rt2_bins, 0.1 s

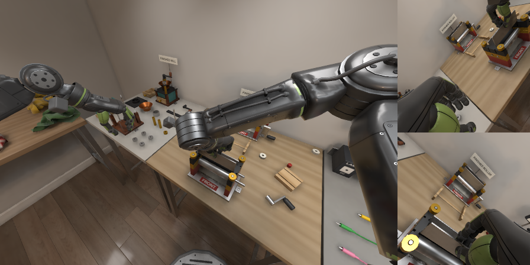R 417 -27 172, 2 -12 -99, 85 -52 8, 0, tips 15 39 124, 24 52 126, 6 53 125, -10 43 56, -22 42 51. L 451 307 231, -1 0 -100, -64 77 0, 30, tips 15 -24 125, 21 -69 126, 4 -69 126, -13 -69 122, -27 -71 109. Base. Camera 106 9 551, 74 6 -67, 8 -100 0

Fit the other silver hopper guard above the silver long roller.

0 127 129 127 128 128 128 255 128 128 128 128 128 128 128 128 128 128 128 128 128 128 128 128 128 128 128 128 128 176 128 128 128 128 128 128 128 128 128 128 128 128 128 128 128 128 128 128
